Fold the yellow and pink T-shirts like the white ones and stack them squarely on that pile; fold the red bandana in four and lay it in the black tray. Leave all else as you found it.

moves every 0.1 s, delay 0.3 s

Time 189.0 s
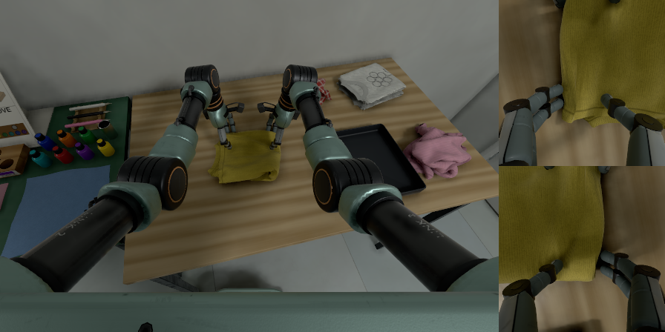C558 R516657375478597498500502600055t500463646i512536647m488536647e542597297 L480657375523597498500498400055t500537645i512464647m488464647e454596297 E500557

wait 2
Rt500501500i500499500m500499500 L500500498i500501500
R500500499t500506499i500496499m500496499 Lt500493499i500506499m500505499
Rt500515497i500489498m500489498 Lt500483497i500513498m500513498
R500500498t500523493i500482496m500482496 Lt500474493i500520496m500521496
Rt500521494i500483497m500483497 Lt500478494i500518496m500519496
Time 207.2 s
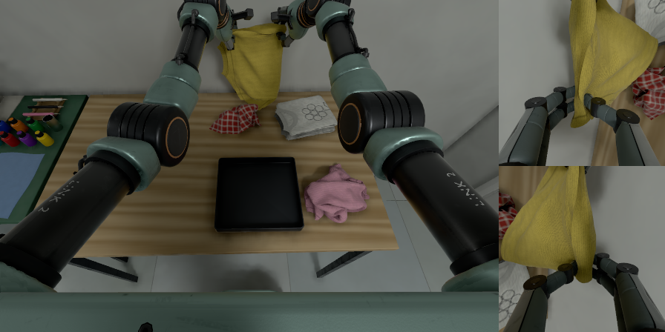C558 R519597432466562570492424564001t500492642i512510645m488510645e545570310 L483598426515568572511571430002t500508643i512488646m488490646e455573307 E500557

B505433518
B504436517
B504440516
B504443515
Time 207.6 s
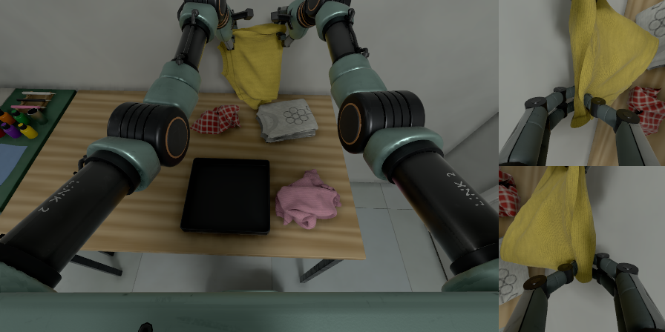C558 R519598432466562570492424564001t500492642i512510645m488510645e545570310 L483598426515568571511571430002t500508643i512488646m488490646e455573307 E500557

B504450514
B504453513
B503460511
B502464509
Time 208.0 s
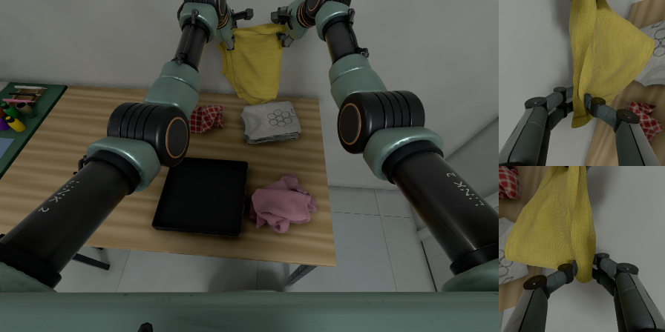C558 R519598432466562570492424564001t500492642i512510645m488510645e545570311 L483598426515568571511571430002t500508643i512488646m488490646e455573307 E500557

B501471508
B501476506
B501483505
B501489503
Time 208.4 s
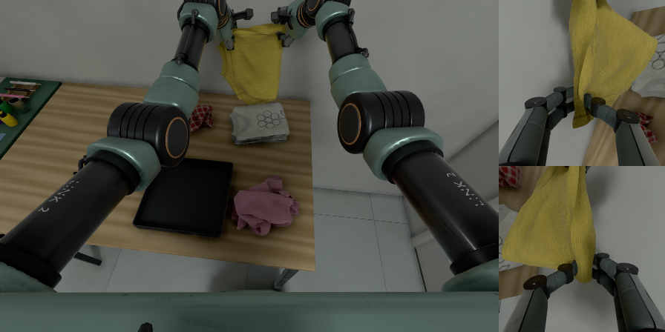C558 R519598432466562570492424564001t500492642i512510645m488510645e547570311 L483598426515568571511571430002t500508643i512488646m488490646e458573307 E500557

hold
hold
hold
hold
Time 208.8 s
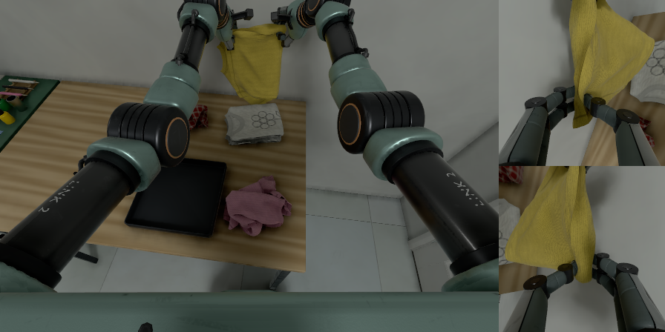C558 R519598432466562570492424564001t500492642i512510645m488510645e547570311 L483598426515568571511571430002t500508643i512489646m488490646e457573307 E500557

hold
hold
hold
hold
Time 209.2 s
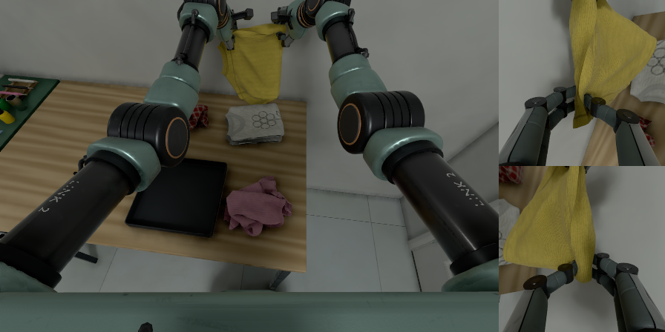C558 R519598432466562570492424564001t500492642i512510645m488510645e548570311 L483598426515568571511571430002t500508643i512488646m488490646e459573307 E500557

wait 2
E500495
E500481
E500466
E500463
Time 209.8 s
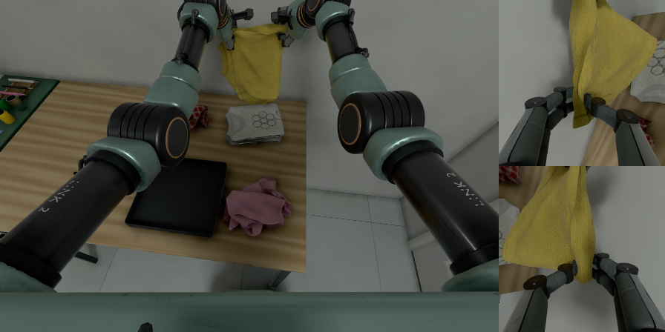C558 R519598432466562570492424564001t500492642i512510645m488510645e548570311 L483598426515568571511571430002t500508643i512489646m488490646e458573307 E500557

hold
hold
hold
hold
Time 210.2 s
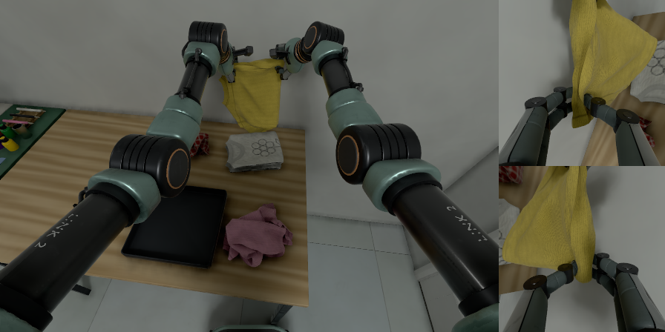C551 R519600430466562570492424564001t500492642i512510645m488510645e548573309 L483600424515568571511571430002t500508643i512489646m488490646e458576305 E500550

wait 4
R500498497 L499498497
Re500499502 Le499499502
R500497497e500503502 L499498498e499501503
Re500505503 Le499503504
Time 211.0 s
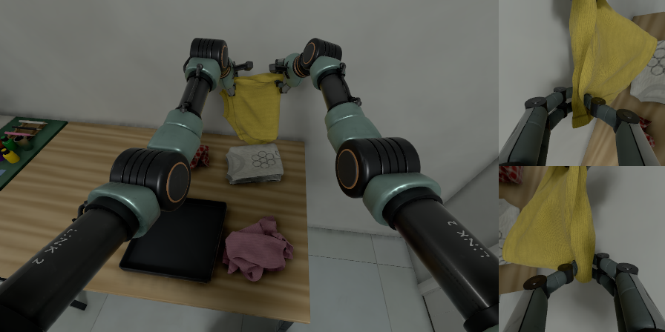C549 R519601430466562570492424564001t500492642i512510645m488510645e548573309 L483601424515568571511571430002t500508643i512489646m488490646e458577305 E500549

Re500504503 Le499504504
Re500505503 Le499505504
Re500506503 Le499505504
Re500506503 L500497497e499505504
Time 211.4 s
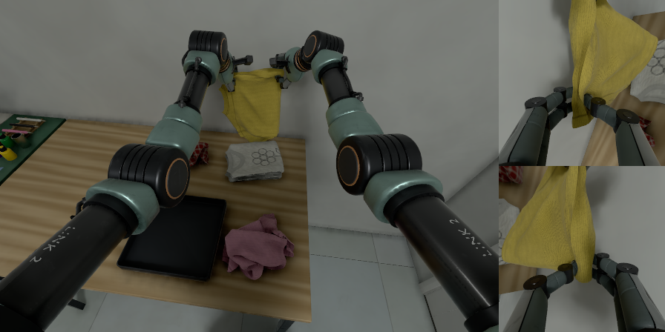C549 R519596430466562570492424564001t500492642i512510645m488510645e548571309 L483596424515568571511571430002t500508643i512489646m488490646e458574305 E500549

Re500505503 Le499505504
Re500504503 Le499503504
R500499497e501503502 Le499502503
Re501502502 Le498502503
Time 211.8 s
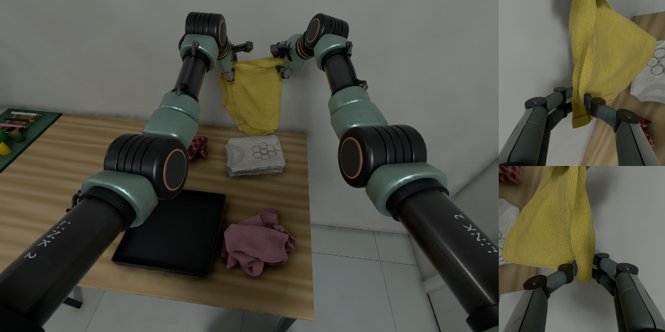C549 R519588430466562570492423564001t500492642i512510645m488510645e548568310 L483589424515568571511571430002t500508643i512489646m488490646e458571307 E500549

Re501500502 L499499498e498501503
hold
R500499497e500498501 L499499497e499499501
hold
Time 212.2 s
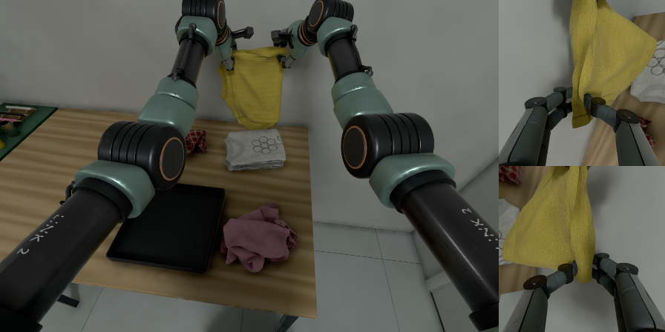C549 R519580430466562570492424564001t500492642i512510645m488510645e548563311 L483580424515568571511571430002t500508643i512489646m488490646e458565308 E500549

hold
L500499498
hold
hold
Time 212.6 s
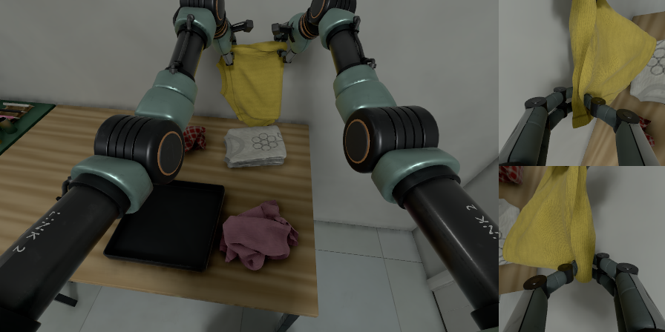C549 R519576430466562570492424564001t500492642i512510645m488510645e548560311 L483576424515568571511571430002t500508643i512489646m488490646e458563308 E500549

hold
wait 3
R500489496501500501500 L500488497501499500500
R501479496502500502500 L500478496
R501475495502499502500 L501474495501499500500
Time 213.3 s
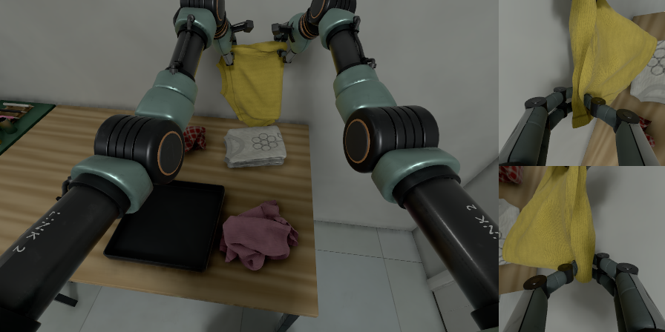C549 R519576430466562570492424564001t500492642i512510645m488510645e548560311 L483577424515568571511571430002t500508643i512489646m488490646e458563308 E500549

R501478494502498501500 L501478494
R501483493501497500500 L501484493499500500500
R502488492501497500500 L501487492498500500500
R502491488501498500500 L502491487496500501500
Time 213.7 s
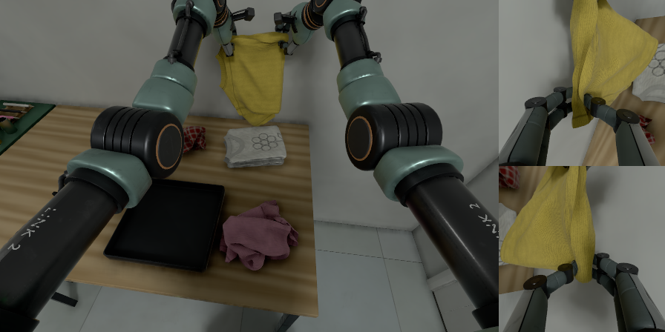C549 R520569429464560571494422562001t500492642i512510645m488510645e548559311 L484569423514568572512571431002t500508643i512489646m488490646e459559308 E500549

R503494483501498500500 L502492483496500501500
R503493478501498500500 L503492478497501500500
R503494475501498500500 L503494475497501500500
R503495474501498500500 L503496475497501500500
